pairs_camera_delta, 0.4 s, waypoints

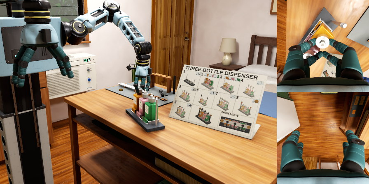R -246 -41 662, -1 95 31, 74 -20 64, 112, tips 19 -66 131, 19 66 131, -19 66 131, -19 -66 131. L 22 -10 1338, 0 95 31, 42 -28 86, 24, tips 19 19 130, 19 -21 131, -19 -5 126, -19 5 126. Base. Camera 548, 1 -95 -31

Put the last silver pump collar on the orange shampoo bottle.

R: position x=+0 y=+0 z=+0 rotation rx=+0.0 ry=+0.0 rz=-0.1 | L: position x=-9 y=+3 z=-9 rotation rx=-0.3 ry=+39.3 rz=+12.8 grip=-14 thumb thumb_x=+0 thumb_y=-30 thumb_z=-15 index index_x=+0 index_y=+45 index_z=-29 middle middle_x=+0 middle_y=+26 middle_z=-19 ring ring_x=+0 ring_y=-26 ring_z=-19 | base forward=+0 left=+0 turn_left=+0.0
